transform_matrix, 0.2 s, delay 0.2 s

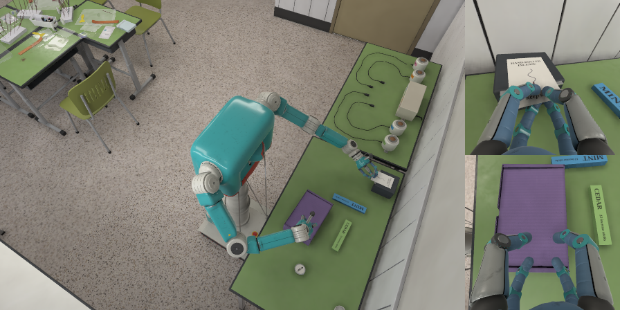R 481 -72 912, 3 57 -82, 68 -61 -40, 45, tips 0 -30 124, 29 0 123, 0 29 124, -29 0 123. L 672 425 856, 90 -31 -31, 3 -66 75, 3, tips 0 9 124, 13 0 124, 0 -8 124, -9 0 124. Base. Camera 523 -735 2501, -32 44 -84, 84 54 -4
right matrix: 0.735 0.677 0.029 0.481 0.544 -0.614 0.572 -0.072 0.405 -0.405 -0.820 0.912; gripper: 0.045; thumb: 0.000 -0.030 0.124; index: 0.029 0.000 0.123; middle: 0.000 0.029 0.124; ring: -0.029 0.000 0.123
left matrix: 0.440 0.034 0.897 0.672 0.684 -0.660 -0.311 0.425 0.581 0.751 -0.313 0.856; gripper: 0.003; thumb: 0.000 0.009 0.124; index: 0.013 0.000 0.124; middle: 0.000 -0.008 0.124; ring: -0.009 0.000 0.124
base: 0.000 0.000 0.000

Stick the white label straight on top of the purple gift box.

right matrix: 0.735 0.677 0.028 0.481 0.544 -0.614 0.572 -0.072 0.405 -0.405 -0.820 0.912; middle: 0.000 0.029 0.123
left matrix: 0.440 0.036 0.898 0.673 0.685 -0.659 -0.309 0.426 0.581 0.751 -0.314 0.862; gripper: 0.000; thumb: 0.000 -0.005 0.115; index: -0.007 0.000 0.112; middle: 0.000 0.011 0.110; ring: 0.011 0.000 0.111
